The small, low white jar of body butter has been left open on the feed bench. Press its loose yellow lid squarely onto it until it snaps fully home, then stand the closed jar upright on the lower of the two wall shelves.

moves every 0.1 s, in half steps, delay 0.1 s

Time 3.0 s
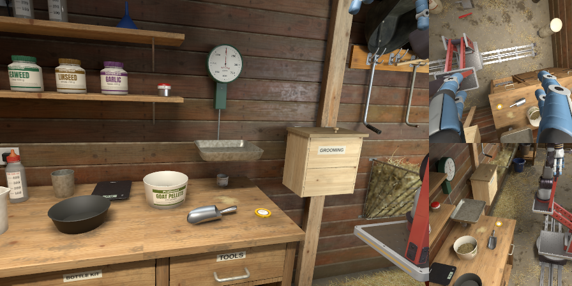C512 R582460374489597478401487492126t518426647i518574647m482574647r482426647e669444413

hold
R494502506500504500500t500504500i500496500m500496500r500504500
R487504520500510500500t500507500i500493500m500493500r500507500
R476508535500516500500t500510500i500490500m500490500r500510500
R467512546500522500500t500510500i500490500m500490500r500510500
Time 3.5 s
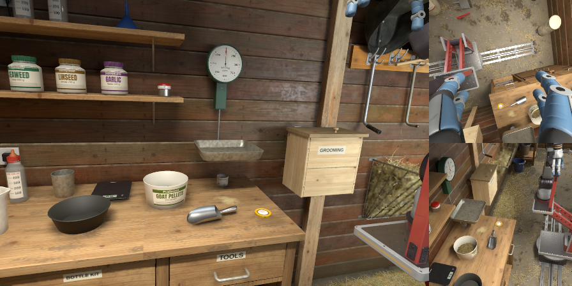C512 R579461378488597478401487498117t518433647i518566647m482566647r482434647e668444413

R460516560499530502500t500509500i500490500m500490500r500510500
R457522572501534503500t500507500i500489500m500489500r500511500
R458526580503538504500t500505500i500491500m500491500r500509500
R460528580503538504500t500505500i500496500m500496500r500504500
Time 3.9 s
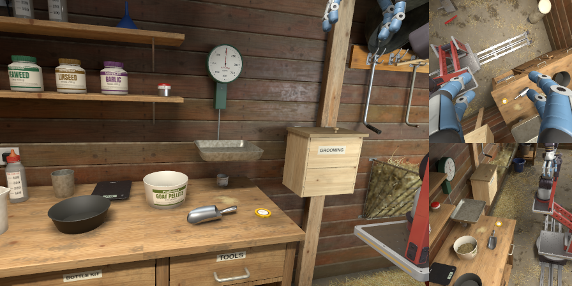C512 R570466392482597482403486522094t518443647i518554647m482554647r482446647e667444413

R465530583503538504500t500502500i500500499m500500499r500500499
R469532584504540505500t500504501i500488500m500488500r500512500
R472534583506540506500t500498500i500499500m500499500r500501500
R477536581505538507500t500501499i500499500m500499500r500501500
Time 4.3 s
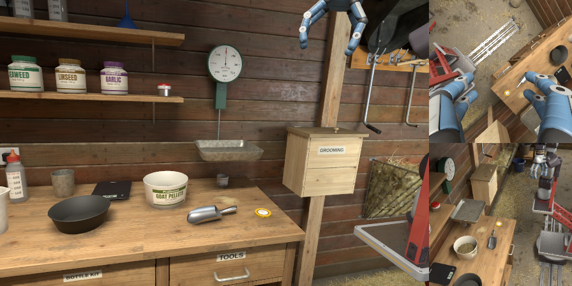C512 R563472410475596490414483548084t518447648i518547647m482547647r482453647e668444414

R480538581505538507500t500502499i500499500m500499500r500501500
R483540580502538508500i500502500m500502500r500498500
R486544579502538508500
R490546579502538508500
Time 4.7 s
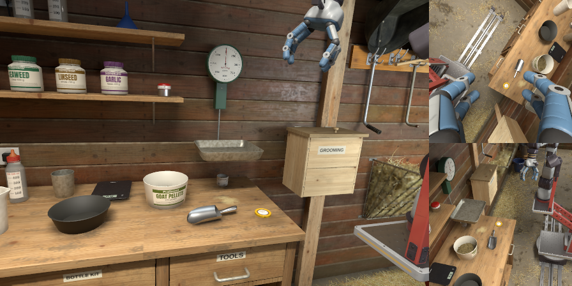C512 R559481427468595499432478569085t518448647i518550647m482550647r482450647e669444414

R492548576501538510500
R495554575500538509500
R498558572498538508500
R500562573498538508500
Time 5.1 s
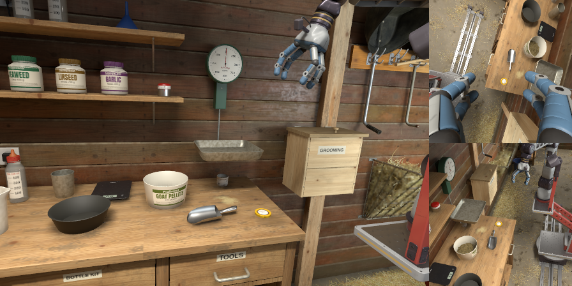C512 R557492443464593508455475586086t518449647i518551647m482551647r482449647e671444414

R502564574497538510500
R503566573495538509500
R506570572494538510500
R508574571494538510500
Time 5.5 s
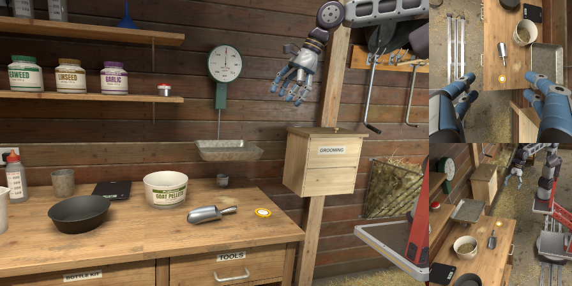C512 R558506459461591515482477595086t518449647i518551647m482551647r482449647e669444415

R511576570496538511500
R511578570496536511500
R515582568497536514500
R515588568496536516500
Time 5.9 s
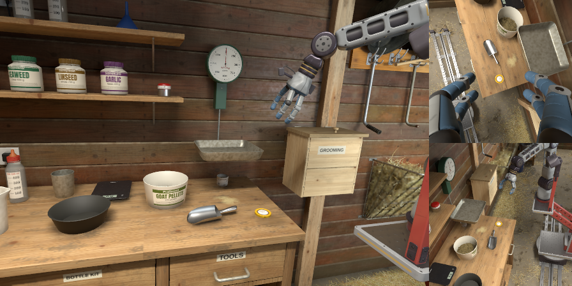C512 R560523474458588522510480597086t518449647i518551647m482551647r482449647e666444417

R518590563497534517500
R519592561497534517500
R521594557499532518500
R520598555498532520500
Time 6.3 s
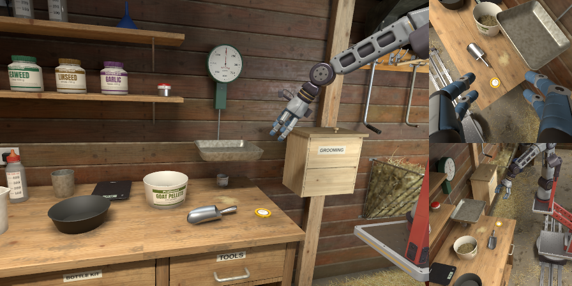C512 R563542487454583531536486592086t518449647i518551647m482551647r482449647e660445422

R521598553500530521500
R521600553503528520500
R519600552504524521500
R518598554506522522500
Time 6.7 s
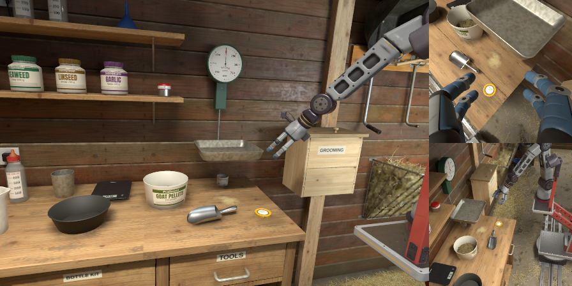C512 R567563499449576541556492583086t518449647i518551647m482551647r482449647e650448432

R519598556508520523500
R516598557511518522500
R512598557514514524500
R508598559518512526500
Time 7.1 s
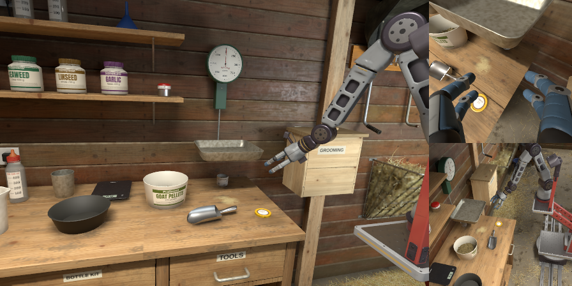C512 R570584511444564552567497575086t518449647i518551647m482551647r482449647e634458451

R502596563519510527500
R492590567520506525500
R480580573521498523500
R469572579521490521500
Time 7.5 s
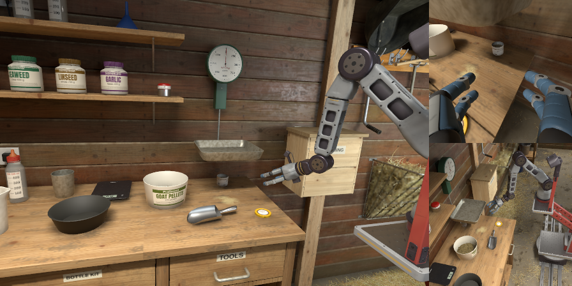C512 R568602525436545562569500572086t518449647i518551647m482551647r482449647e619481475

R458560584515484518500
R447548587511478513500
R440534586509474509500
R437526584505474507500
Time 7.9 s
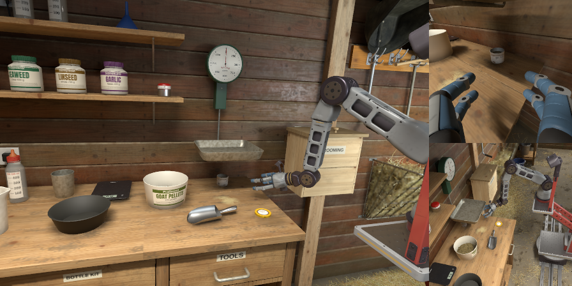C512 R557613543423533555558500581086t518449647i518551647m482551647r482449647e618501491

R440518574504474505500
R449512563503476504500
R459504548502482501500
R471500536500488500500
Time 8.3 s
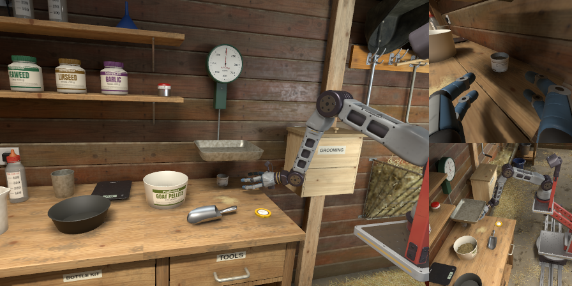C512 R546616556414529542544500590086t518449647i518551647m482551647r482449647e620511498

R482498520500492500500
hold
hold
R500500500
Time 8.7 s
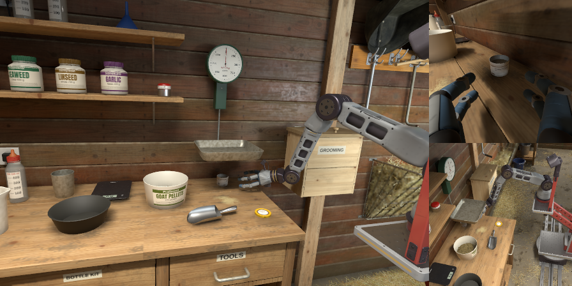C512 R543616558413529539541500591086t518449647i518551647m482551647r482449647e620513499

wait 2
R497500501
R485504506
R470508513
R454514520
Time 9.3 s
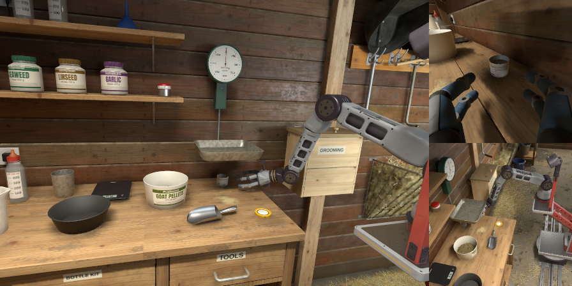C512 R540617559413529539541500591086t518449647i518551647m482551647r482449647e619515499

R442518525
R432520528
R428516531
R432514531
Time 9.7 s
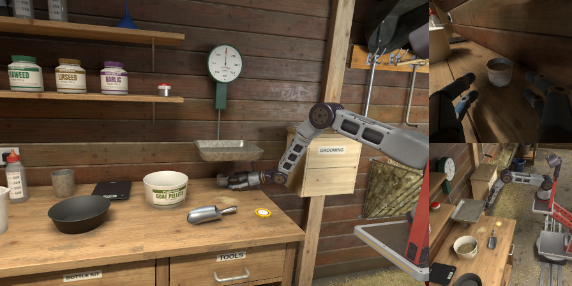C512 R527621565413529539541500591086t518449647i518551647m482551647r482449647e612524498

R441510527
R457506519
R472504514
R484502507
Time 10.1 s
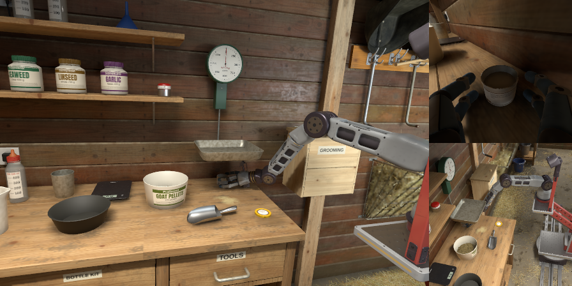C512 R517622570413529539541500591086t518449647i518551647m482551647r482449647e609532497

hold
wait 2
Rt500504500i500497500m500497500r500503500
Rt500508500i500494500m500494500r500506500
Rt500511500i500491500m500491500r500509500
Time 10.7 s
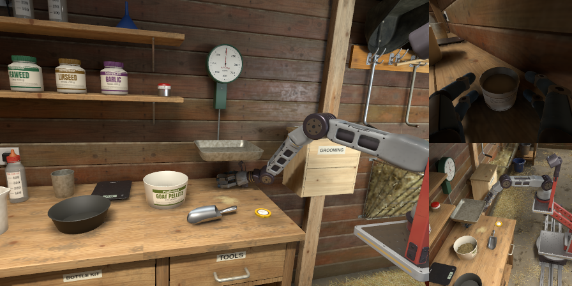C512 R516622570413529539541500591083t518451647i518550647m482550647r482450647e608532497

Rt500510500i500489500m500489500r500511500
Ri500489500m500489500r500511500
Rt500504500i500488500m500488500r500512500
Rt500506500i500488500m500488500r500512500
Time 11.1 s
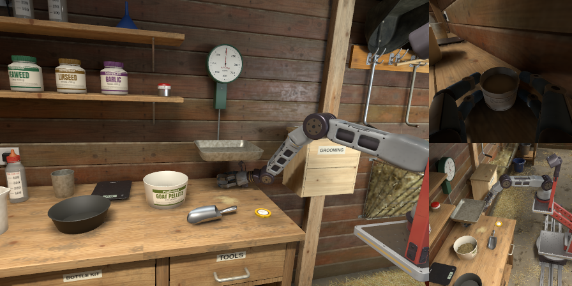C512 R516622570413529539541500591060t518461647i518538647m482538647r482462647e608532497

Rt500509500i500500499m500500499r500500499
Rt500503500i500496499m500496499r500506499
Rt500506498i500489497m500489497r500512497
Rt500509498i500480496m500480496r500517497
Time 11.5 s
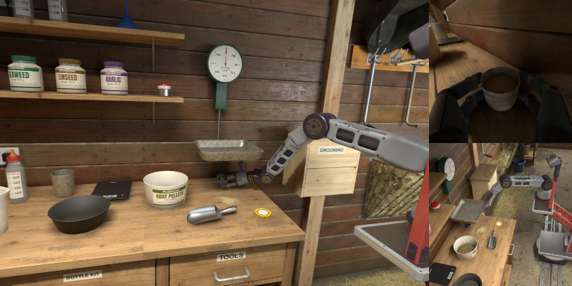C512 R516622570413529539541500591057t518464647i518537647m482537647r482464647e608532497

hold
Ri500483497m500483497
hold
hold
R513494493
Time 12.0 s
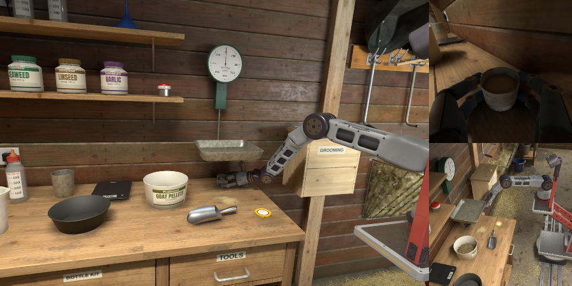C512 R516622570413529539541500591055t518464646i518535646m482535646r482464647e608532497

R527488485
R542482471
R553482459
R564482442
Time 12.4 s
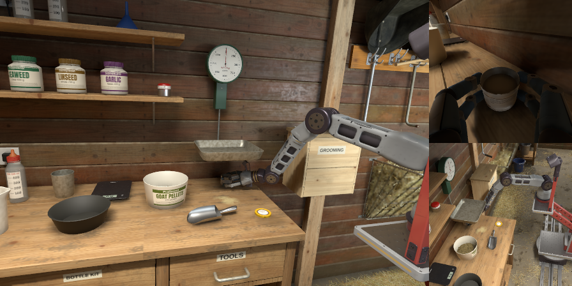C512 R524619564413529539541500591055t518464646i518535646m482535646r482464647e611523497

R569486426
R568488412
R563492404
R553494397
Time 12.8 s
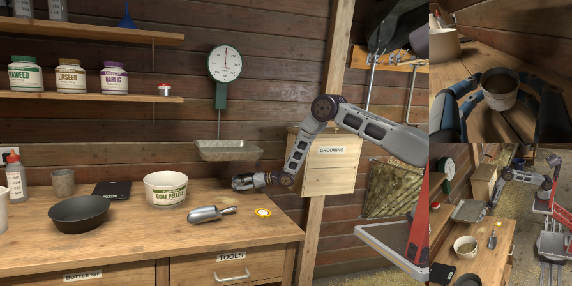C512 R539617547413529540542500591055t518464646i518535646m482535646r482464647e614511494

R543494394
R538494391
R532494390
R522498386
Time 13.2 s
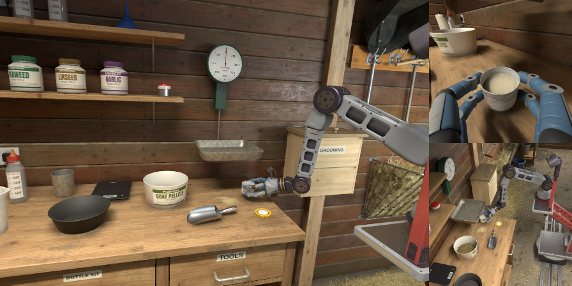C512 R548616524413530540542500591055t518464646i518535646m482535646r482464647e612504488

R516498385
R508500383
R501500384
R491500385
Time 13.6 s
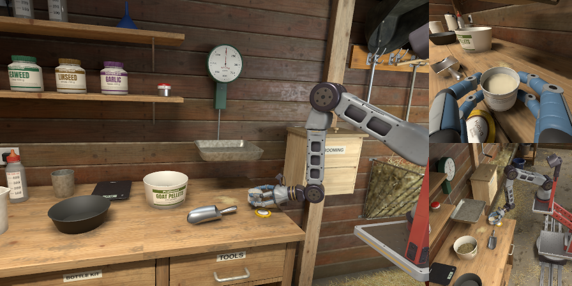C512 R550616500413530539541500591055t518464646i518535646m482535646r482464647e602503478

R486500387
R475502390
R468504397
R468506413
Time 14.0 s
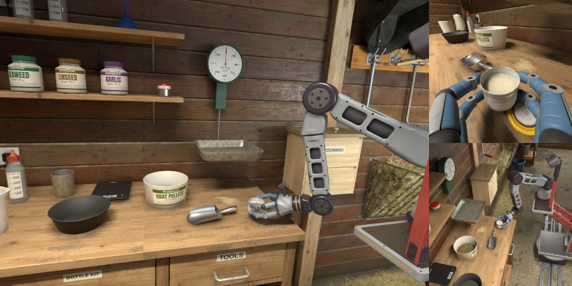C512 R546616477413530539541500591055t518464646i518535646m482535646r482464647e588504460

R474510433
R482520458
R491524479
R497516494
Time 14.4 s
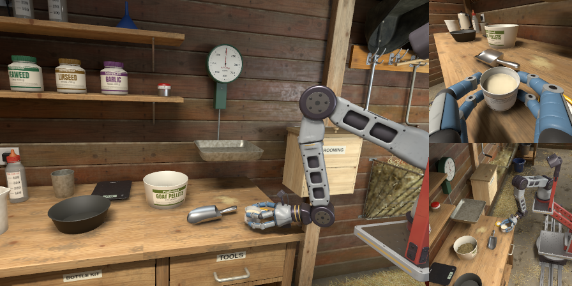C512 R542620467413530539541500591055t518464646i518535646m482535646r482464647e580508449

R499504497
R500500500
hold
hold
R500504500
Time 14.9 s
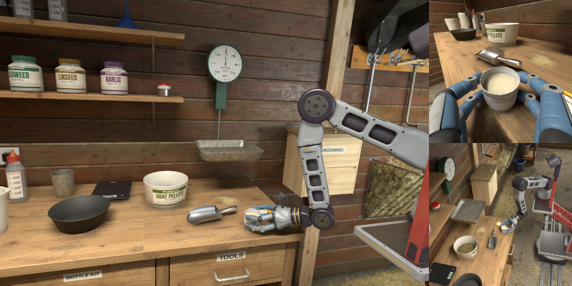C512 R542620467413529539541500591055t518464646i518535646m482535646r482464647e580509448

R500508500
R500512500
R500510500
R500510500
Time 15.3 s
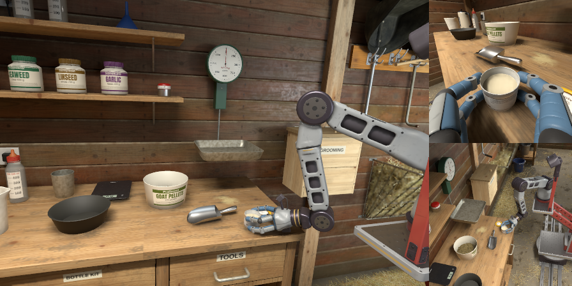C512 R542622467413529539541500591055t518464646i518535646m482535646r482464647e579511449

R500500500
hold
hold
R500500500
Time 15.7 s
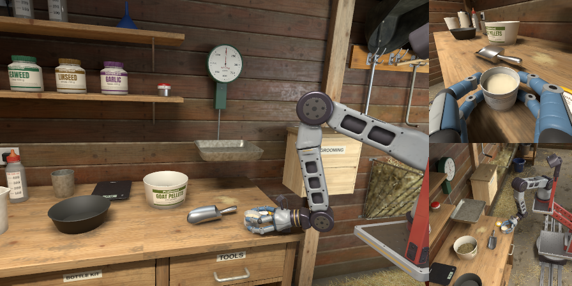C512 R541622467413529539541500591055t518464646i518535646m482535646r482464647e579511449

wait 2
Rt500508499i500487498m500487498r500513498
Rt500503500i500495500m500495500r500505500
Rt500499500i500501500m500501500r500499500
hold
Rt500499500m500501500r500499500
Rt500499500i500501500
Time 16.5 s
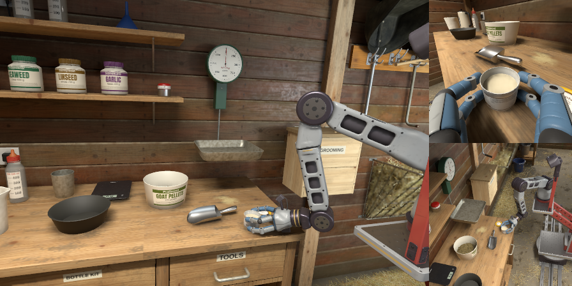C512 R542622467413530539541500591059t519462647i518537647m482537647r482462647e579511449

Rt500497500i500502500m500502500r500498500
Rt500494500i500507500m500507500r500494500
Rt500491500i500510500m500510500r500491500
Rt500492500i500510500m500510500r500491500
hold
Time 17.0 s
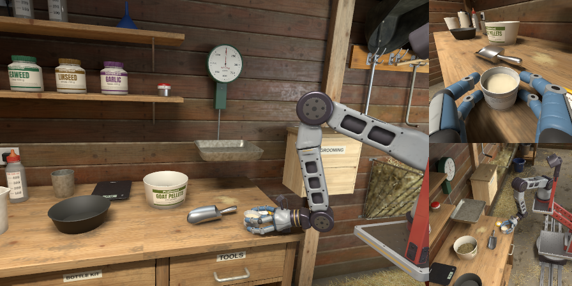C512 R542622467413529539541500591074t519455647i518544647m482544647r482455647e579511449

hold
R500498500
R505484498498500495500
R508468498495498488500
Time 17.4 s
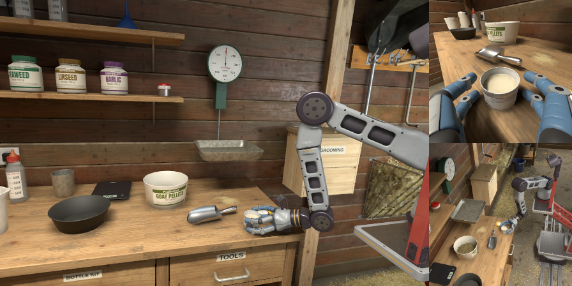C512 R542621467413531539541500591081t519451647i518549647m482549647r482451647e580509449

R508446498493496476500
R508436502494494465500
R510436506504488456500
R508450514514478451500
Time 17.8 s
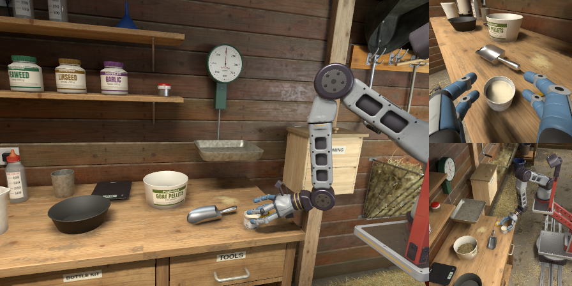C512 R544610467421550535536492593081t519451647i518549647m482549647r482451647e595484445

R506464517523472451500
R505476519526468453500
R506486522525466452500
R509490525525464452500
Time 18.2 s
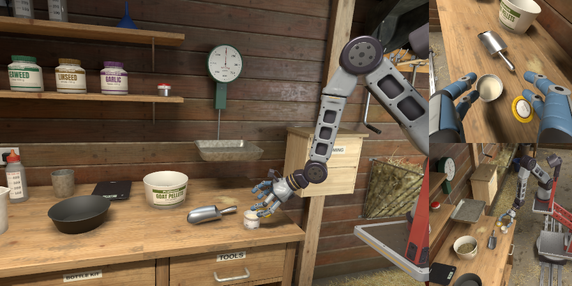C512 R546605471435570529507467594081t519451647i518549647m482549647r482451647e609470443

R510494526522460453500
R511496529520458456500
R511498529519456458500
R511498529516456459500
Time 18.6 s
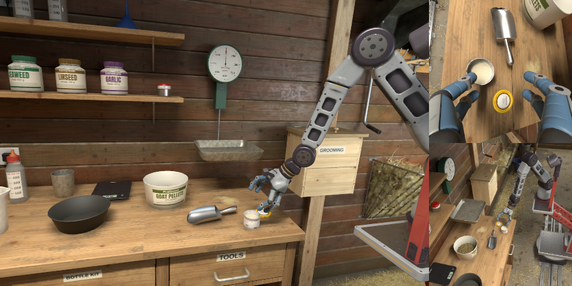C512 R548604476451584524467457584081t519451647i518549647m482549647r482451647e614466443

R509498528513456461500
R510498526511456465500
R510502526508454465500
R510504526505450466500
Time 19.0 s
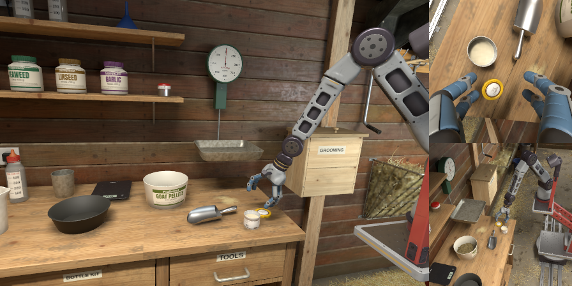C512 R551604482468593518432464563081t519451647i518549647m482549647r482451647e615466446

R507508524502446467500
R510512524500446468500
R510518524497446469500
R509522521495446472500
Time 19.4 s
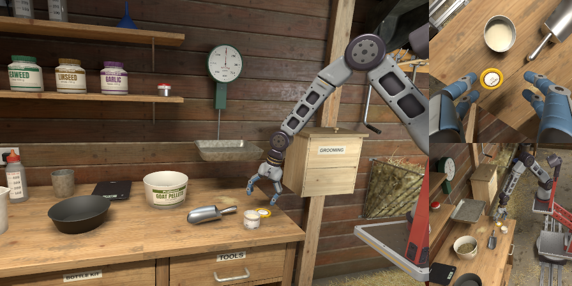C512 R553607487485598509406483531081t519451647i518549647m482549647r482451647e612470451

R507522520493450476500
R506520517492456482500
R505516512493466487500
R503512506496476491500
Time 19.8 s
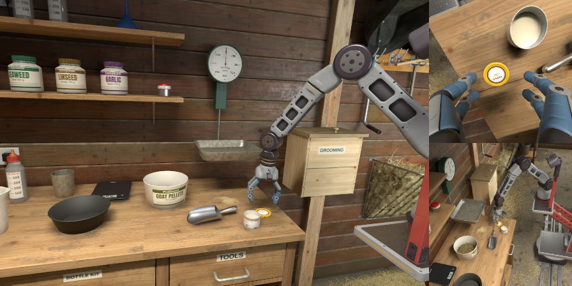C512 R555611490497600501400497500081t519451647i518549647m482549647r482451647e608476456

R503508504498486495500
hold
hold
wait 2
R502514501
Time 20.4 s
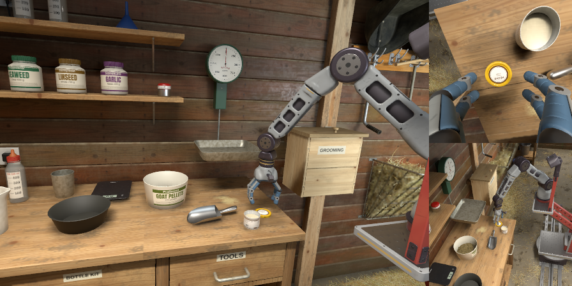C512 R556612490500600500400500493081t519451647i518549647m482549647r482451647e607477457

R503530502
R505544503
R503546502
R503542502
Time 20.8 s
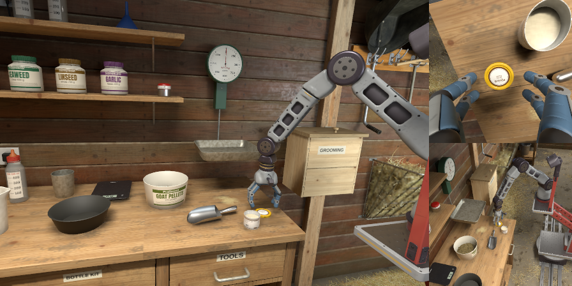C512 R556618491500600500400500494081t519451647i518549647m482549647r482451647e604482459

R502532501
R500516500
R500506500
R500500500
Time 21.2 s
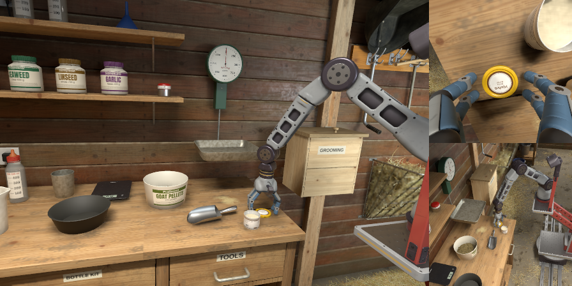C512 R556624491500600500400500494081t519451647i518549647m482549647r482451647e602485460

hold
hold
R500504500
R500510500
R500512500
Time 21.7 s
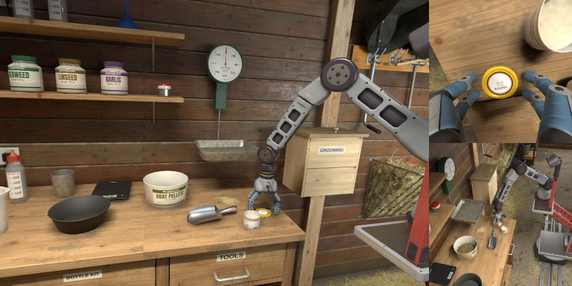C512 R556625491500600500400500494081t519451647i518549647m482549647r482451647e602485461

R500512500
R500500500
hold
hold
hold
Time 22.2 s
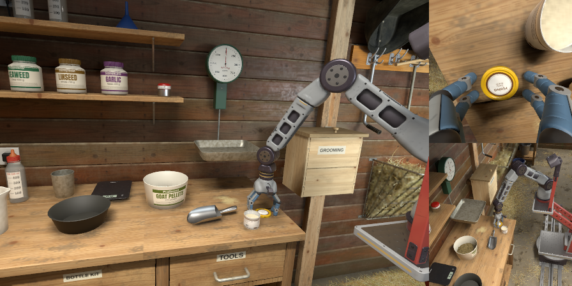C512 R556625491500600500400500494081t519451647i518549647m482549647r482451647e602486461

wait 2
Rt500501500
Rt500505500i500496500m500496500r500503500
Rt500508500i500493500m500493500r500507500
Rt500510500i500490500m500490500r500510500
Rt500508500i500489500m500489500r500512500
Rt500508500i500488500m500488500r500512500
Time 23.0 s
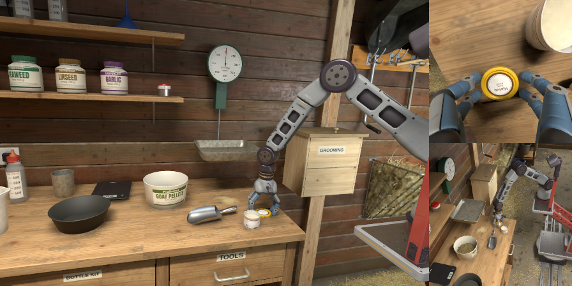C512 R556625491500600500400500494063t519461647i518540647m482540647r482459647e602486461

Rt500509500i500488500m500488500r500512500
Rt500501500i500499500m500499500r500501500
R500504500t500511498i500484497m500484497r500516497
Rt500521494i500470491m500470491r500530491
Rt500527492i500462487m500462487r500538487
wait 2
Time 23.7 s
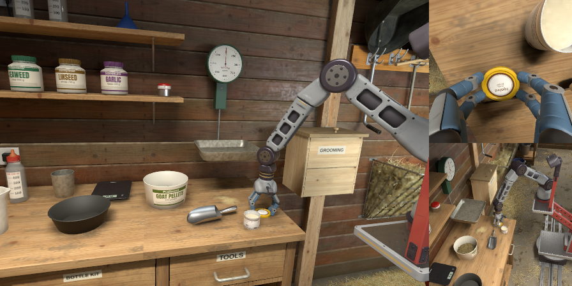C512 R556626491500600500400500494055t519465646i518536646m482536646r482464646e602486461

R500504500
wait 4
R500490500
R500476500
R499454497
R497436496
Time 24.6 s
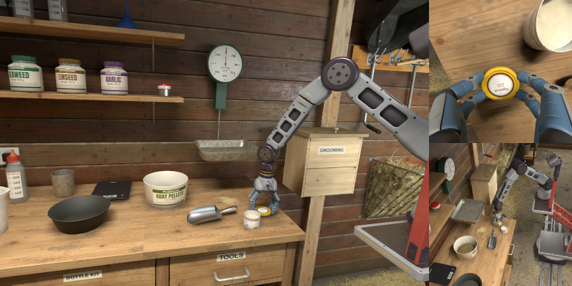C512 R556621491500600500400500494055t519465646i518536646m482536646r482464646e604482459

R494420490498494499500
R488418484498486499500
R481444476500476500500
R476478468500466500500
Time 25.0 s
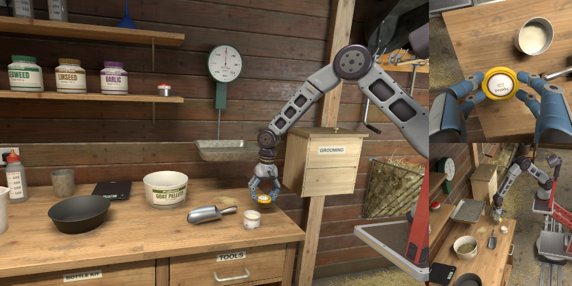C512 R554606487500600500401500484055t519465646i518536646m482536646r482464646e609474454

R473498467500462500500
R474500465500462500500
R476502466500462500500
R476502466500460500500
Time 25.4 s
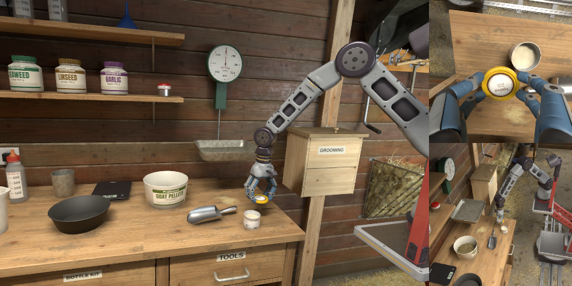C512 R549605480500600500410500457055t519465646i518536646m482536646r482464646e606474449

R475502467500462500500
R476502466500462500500
R476502468500464500500
R478500469500464500500
